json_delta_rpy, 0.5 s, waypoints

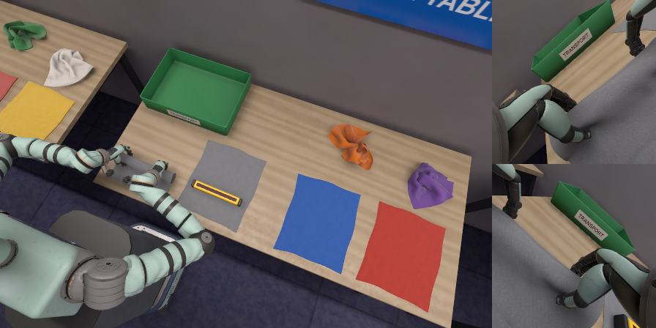R 440 -85 35, 0 14 -99, 100 -1 0, 33, tips 12 9 105, 17 55 105, 4 55 105. L 440 75 36, 0 -14 -99, -100 1 0, 32, tips 12 -12 105, 17 -56 106, 3 -57 105. Base. Camera 242 -551 1122, 32 13 -94, 37 -93 0

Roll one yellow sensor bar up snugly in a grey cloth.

{"right": {"position": {"x": 27.2, "y": -0.2, "z": 59.7}, "rotation": {"roll": -0.1, "pitch": 0.0, "yaw": 0.0}, "grip": 0.22, "thumb": {"thumb_x": 1.6, "thumb_y": 24.1, "thumb_z": -4.2}, "index": {"index_x": -0.4, "index_y": -13.8, "index_z": -4.8}, "middle": {"middle_x": 0.2, "middle_y": -7.9, "middle_z": -3.0}}, "left": {"position": {"x": 27.7, "y": 0.4, "z": 58.7}, "rotation": {"roll": 0.1, "pitch": 0.0, "yaw": 0.0}, "grip": 0.21, "thumb": {"thumb_x": 2.0, "thumb_y": -22.6, "thumb_z": -4.3}, "index": {"index_x": -0.2, "index_y": 14.2, "index_z": -4.2}, "middle": {"middle_x": 0.4, "middle_y": 7.6, "middle_z": -2.2}}}
